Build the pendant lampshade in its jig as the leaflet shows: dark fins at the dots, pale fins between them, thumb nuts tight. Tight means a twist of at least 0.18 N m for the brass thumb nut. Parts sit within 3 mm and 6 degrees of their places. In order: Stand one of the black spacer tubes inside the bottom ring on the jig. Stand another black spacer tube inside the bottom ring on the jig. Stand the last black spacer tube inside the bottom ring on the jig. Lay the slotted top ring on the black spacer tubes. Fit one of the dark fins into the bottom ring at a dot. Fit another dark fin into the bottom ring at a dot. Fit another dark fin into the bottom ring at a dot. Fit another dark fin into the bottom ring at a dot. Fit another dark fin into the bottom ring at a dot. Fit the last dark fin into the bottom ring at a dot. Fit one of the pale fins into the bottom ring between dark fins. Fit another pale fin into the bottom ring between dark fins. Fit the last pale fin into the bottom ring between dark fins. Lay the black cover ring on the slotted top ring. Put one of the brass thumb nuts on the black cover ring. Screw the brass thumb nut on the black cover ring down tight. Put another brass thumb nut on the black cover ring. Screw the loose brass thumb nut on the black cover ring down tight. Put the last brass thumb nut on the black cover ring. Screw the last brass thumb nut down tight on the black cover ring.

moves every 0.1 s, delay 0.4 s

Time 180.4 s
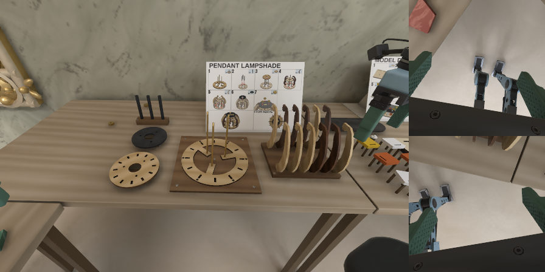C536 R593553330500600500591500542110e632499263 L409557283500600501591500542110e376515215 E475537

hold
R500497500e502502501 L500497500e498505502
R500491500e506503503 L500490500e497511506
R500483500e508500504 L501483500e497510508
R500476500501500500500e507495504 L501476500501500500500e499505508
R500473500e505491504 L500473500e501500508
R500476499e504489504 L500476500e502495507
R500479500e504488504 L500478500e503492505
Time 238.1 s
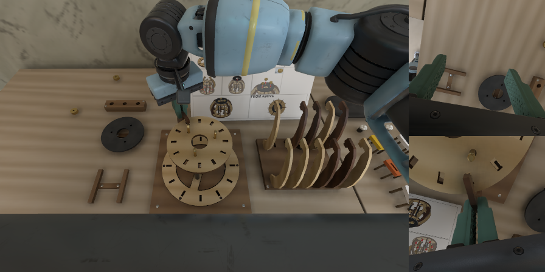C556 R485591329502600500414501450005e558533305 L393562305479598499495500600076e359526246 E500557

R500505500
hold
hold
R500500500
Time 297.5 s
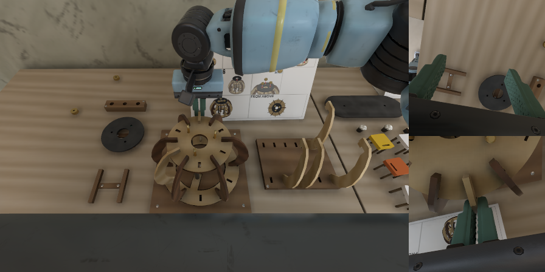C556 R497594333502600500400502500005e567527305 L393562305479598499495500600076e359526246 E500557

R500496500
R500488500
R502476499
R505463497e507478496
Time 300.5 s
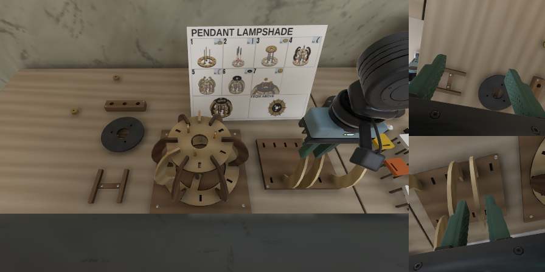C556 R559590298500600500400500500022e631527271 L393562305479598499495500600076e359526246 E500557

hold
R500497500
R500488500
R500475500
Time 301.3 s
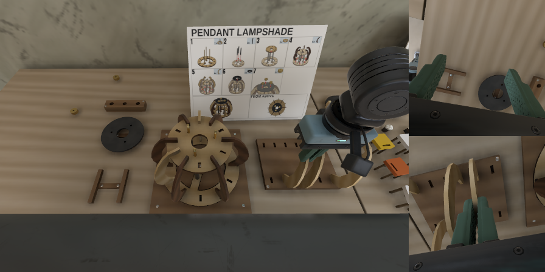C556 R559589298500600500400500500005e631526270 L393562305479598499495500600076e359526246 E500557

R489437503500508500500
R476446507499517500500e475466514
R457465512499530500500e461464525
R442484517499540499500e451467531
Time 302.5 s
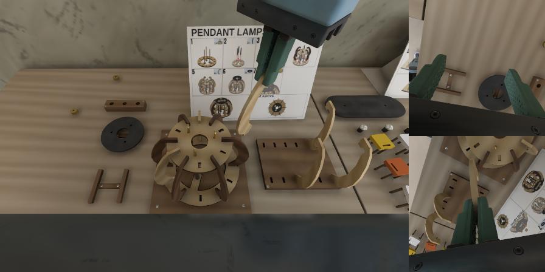C556 R517543310501600499449501586005e586489287 L393562304479598499495500600076e359526246 E500557

R447520515501538500500e442510501
R461538512501530500500e459518504
R481553507501517501500e482521509
R497562502e498521512
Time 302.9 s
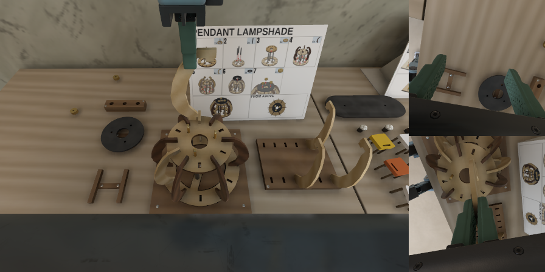C556 R488543318500600499516501599005e556489290 L393562305479598499495500600076e359526246 E500557

R505563499e503522513
R505560497500500500500e502523512
R504552497e498521510
R503541498e499515506
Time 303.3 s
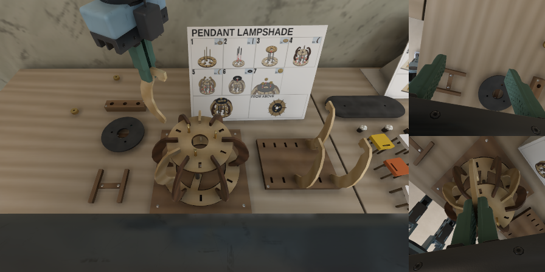C556 R474561322501600500550499587005e545497293 L393562305479598499495500600076e359526246 E500557

R504526498e501510504
R504513498
R503504499
hold
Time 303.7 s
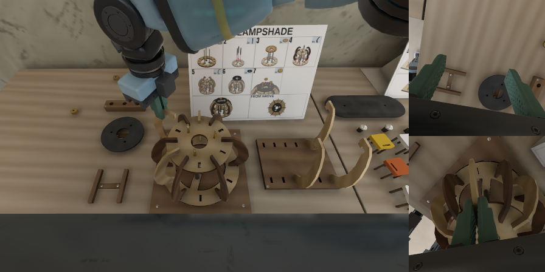C556 R476586321501600500550499587005e544507297 L393562305479598499495500600076e359526246 E500557

hold
hold
hold
R500500499
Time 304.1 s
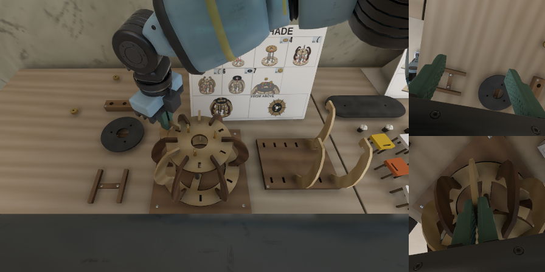C556 R477591320501600500550499587005e545507298 L393562304479598499495500600076e359526246 E500557

R500502499
R500504500
R500506500
R500506500
R500505500
R500505500
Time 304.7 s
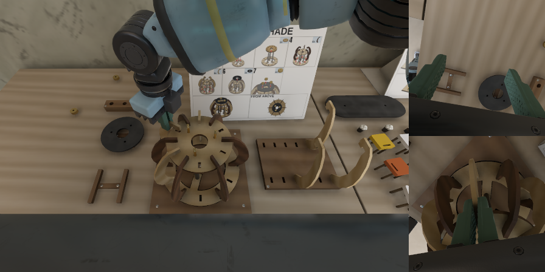C556 R477591320501600500550499587005e545508298 L393562304479598499495500600076e359526246 E500557

hold
hold
R500500500
hold
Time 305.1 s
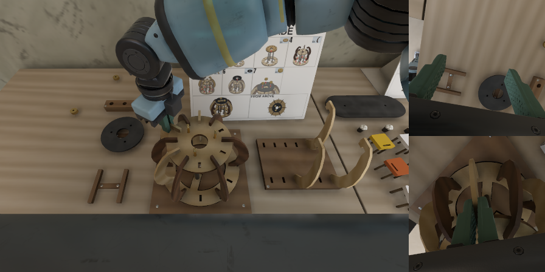C556 R477594320501600500550499587005e545509298 L393562304479598499495500600076e359526246 E500557

hold
hold
R500500500500500500514
hold
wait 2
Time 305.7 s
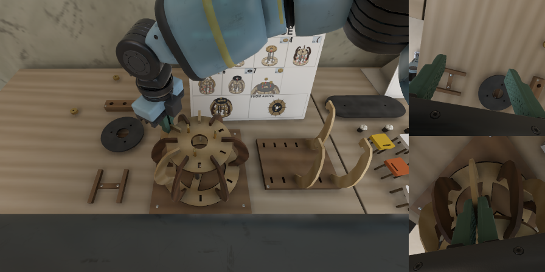C556 R477594320501600500550499587005e545509299 L393562304479598499495500600076e359526246 E500557

hold
R500495500
R500488500
R502476500
R504463499500501500503e509481494
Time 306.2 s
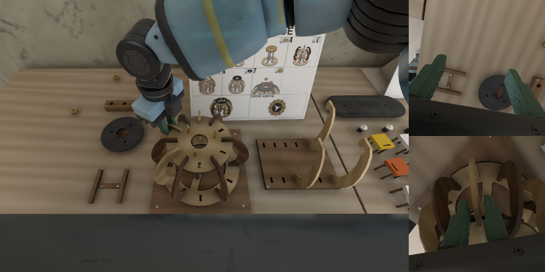C556 R477594320501600500550499587019e545509299 L393562304479598499495500600076e359526246 E500557

R519465495500506500500e522475493
R542481490500514500500e540472492
R557492487500520500500e551473490
R562497485499522500500
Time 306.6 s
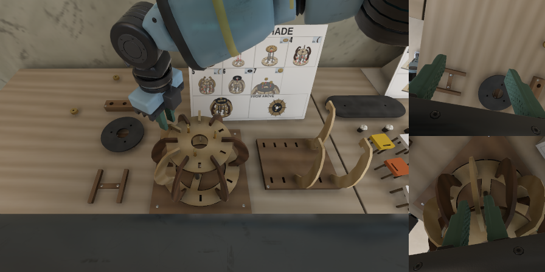C556 R478583320500600500550499586019e547504297 L393562304479598499495500600076e359526246 E500557

R562499484499522500500e560493491
R561500484499521500500e565505491
R561500485499521500500e565510487
R562500485500522500500e565515482
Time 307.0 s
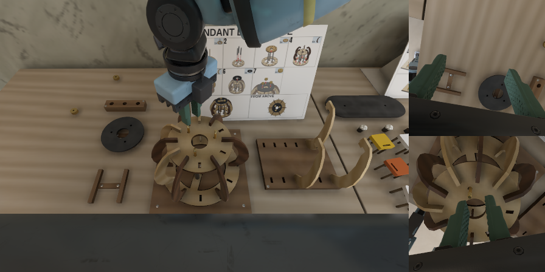C556 R500578315500600501571499570022e568493293 L393562305479598499495500600076e359526246 E500557

R563500485500522499500e567520477
R562500485499522499500e564525472
R561501486499521499500e559526466
R560502486499520499500e557529460
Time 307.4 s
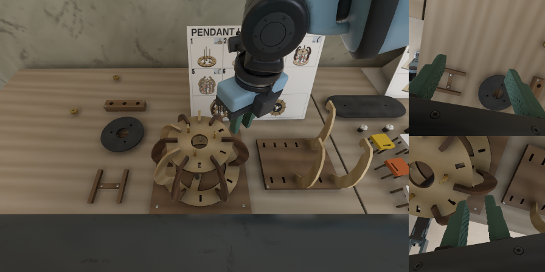C556 R527577308499600501590500543022e597496287 L393562304479598499495500600076e359526246 E500557

R553505488500516499500e546530462
R543510490500511499500
R529511494500506499500
R516509497
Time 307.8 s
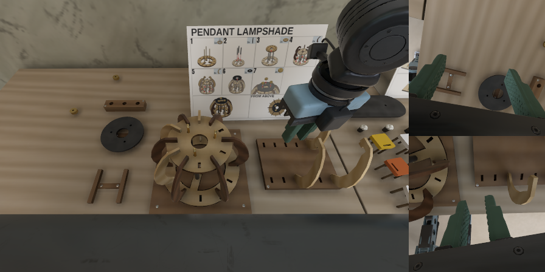C556 R554577301499600500599501512022e624508272 L393562304480598499495500600076e359526246 E500557

R508506498
hold
hold
R500501500
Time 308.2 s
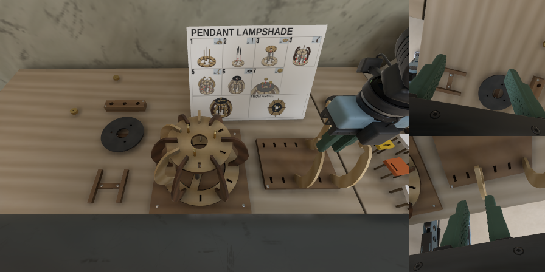C556 R568582298500600501600500501022e635517261 L393562304479598499495500600076e359526246 E500557

R500507500
R501514499500501500500
R501519499
R500522499
R500517500
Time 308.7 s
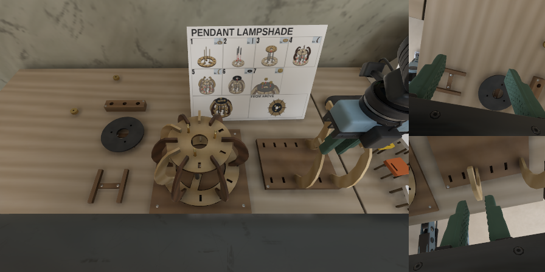C556 R568583298500600500600500501022e635518261 L393562304479598499495500600076e359526246 E500557

R500511500500500500478
hold
hold
R500500500
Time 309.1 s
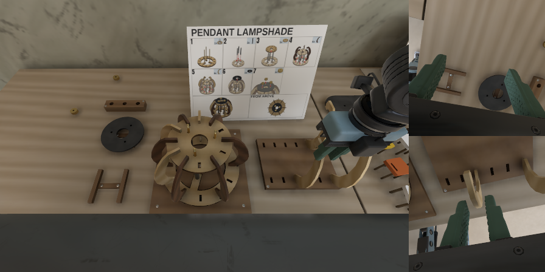C556 R569591297500600500600500501022e635521262 L393562304479598499495500600076e359526246 E500557

R500498500
R500491500e501493497
R498482499
R487477494498500500500
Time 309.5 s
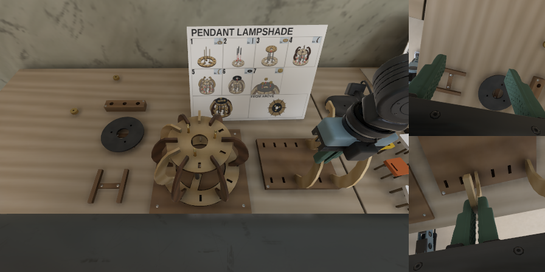C556 R569593298500600500600500500005e635522263 L393562304479598499495500600076e359526246 E500557

R473477487497500500500
R457487480496500500500
R446499474495500500500e461478541
R441505471494500500500e450479546
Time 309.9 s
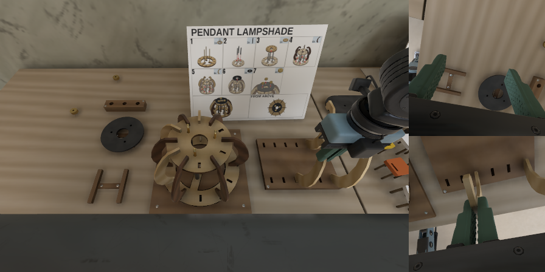C556 R568588297500600500600500500005e634518263 L393562304479598499495500600076e359526246 E500557

R440506471494501501500e445485544
R439506471494500501500e439491542
R439506472494500501500e434495537
R439505475495500501500e434497530
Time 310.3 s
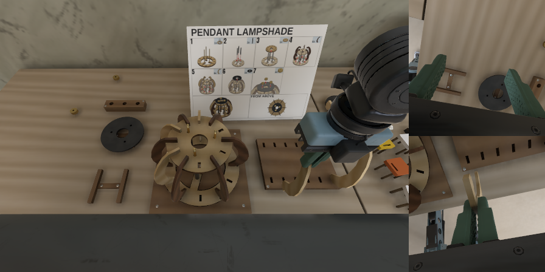C556 R548583287501600494600499500005e618508279 L393562304479598499495500600076e359526246 E500557

R440504480496500501500e433499522
R443503492500500501500
R450503506504500501500
R470503525510501501500
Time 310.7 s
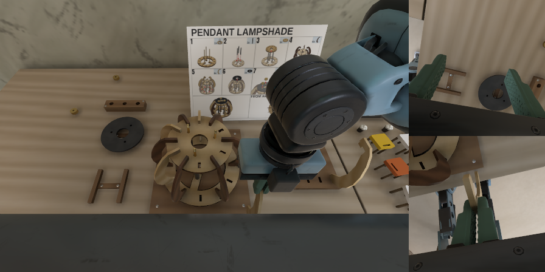C556 R521586275501599486600499500005e589505295 L393562305479598499495500600076e359526246 E500557

R489504537514501500500
R499506530510500500500
R501508515
R500505505502500500500
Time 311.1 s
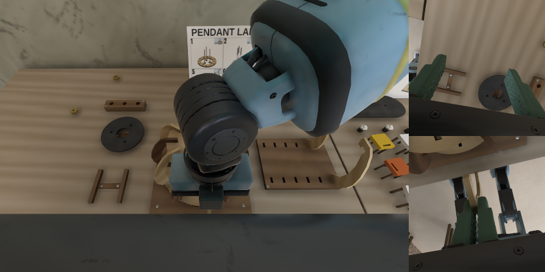C556 R499588274501599488600499500005e567505299 L393562304479598499495500600076e359526246 E500557

R500501502501500500500
hold
hold
hold
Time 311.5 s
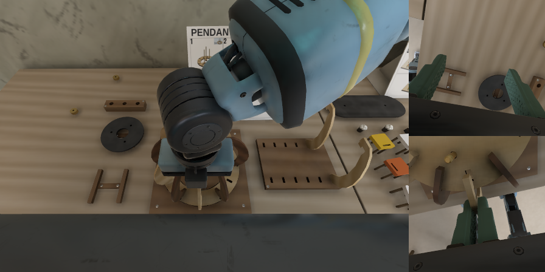C556 R498590284501600500600499500005e566504299 L393562304479598499495500600076e359526246 E500557

R500502501500499501500
R501503501
R501504501
R501505500e498500500
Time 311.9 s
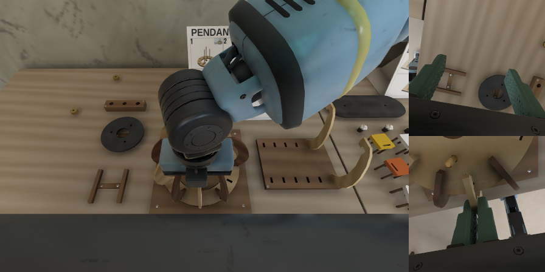C556 R498590284501600500600499500005e566504299 L393562304479598499495500600076e359526246 E500557

R500505500e497500500
R500505500e498502501
R500506500e498502501
R500506500
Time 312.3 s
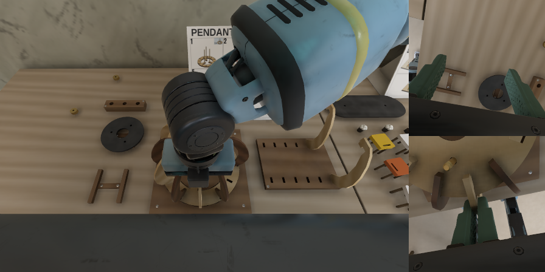C556 R498592285500600500600500501005e567505299 L393562304479598499495500600076e359526246 E500557

hold
R500500501
hold
hold
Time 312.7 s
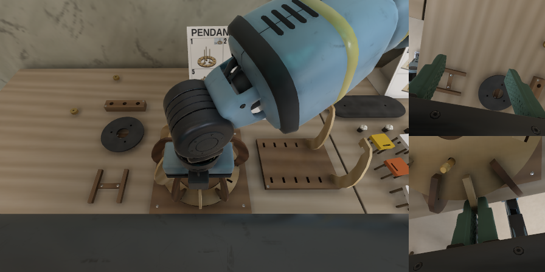C556 R498594285500600501600500501005e566506300 L393562304479598499495500600076e359526246 E500557

L500500500
hold
hold
R500500500500500500514
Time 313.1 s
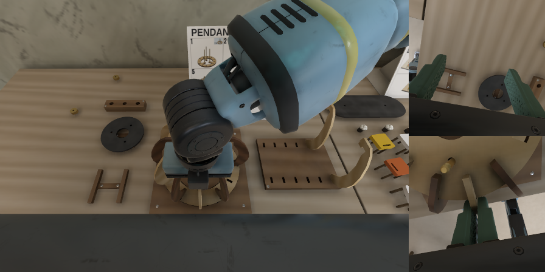C556 R498594285500600500600500501005e566506300 L393562304479598499495500600076e359526246 E500557

hold
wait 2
R500495500
R500487500
R502474501
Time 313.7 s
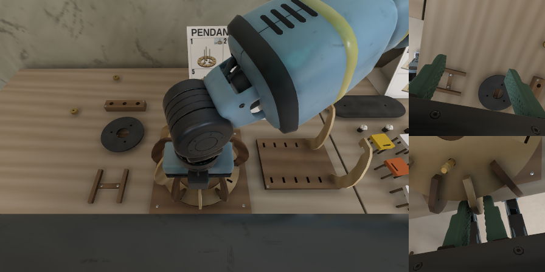C556 R498594285500600500600500501019e566506299 L393562304479598499495500600076e359526246 E500557

R505462502
R519465509500500500503
R539479519e546495489
R554493526e559504487
